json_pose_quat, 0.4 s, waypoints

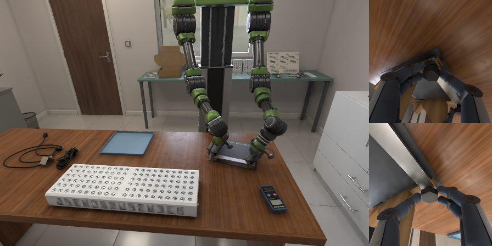R 499 -67 54, -23 -21 -95, 67 -74 0, 31, tips 0 -27 146, 12 22 147, -12 22 147. L 572 120 52, -35 -4 -94, 53 -83 -16, 31, tips 0 25 146, 12 -22 147, -12 -23 146. Base. Camera 1424 -205 704, -89 -2 -45, -1 100 -3
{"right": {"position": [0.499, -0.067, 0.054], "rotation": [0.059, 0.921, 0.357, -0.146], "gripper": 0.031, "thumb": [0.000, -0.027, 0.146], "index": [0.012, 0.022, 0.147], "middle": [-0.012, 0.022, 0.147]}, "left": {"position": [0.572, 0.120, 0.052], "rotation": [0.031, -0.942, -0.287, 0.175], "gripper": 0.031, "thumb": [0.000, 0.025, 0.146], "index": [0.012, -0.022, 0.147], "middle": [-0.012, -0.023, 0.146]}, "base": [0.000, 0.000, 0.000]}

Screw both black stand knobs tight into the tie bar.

{"right": {"position": [0.498, -0.068, 0.054], "rotation": [0.002, 0.988, -0.001, -0.156], "gripper": 0.014, "thumb": [0.000, -0.021, 0.144], "index": [0.012, 0.017, 0.146], "middle": [-0.012, 0.017, 0.146]}, "left": {"rotation": [0.078, -0.984, -0.015, 0.160], "gripper": 0.023, "thumb": [0.000, 0.020, 0.144], "index": [0.012, -0.017, 0.146], "middle": [-0.012, -0.019, 0.146]}, "base": [0.001, 0.000, 0.000]}
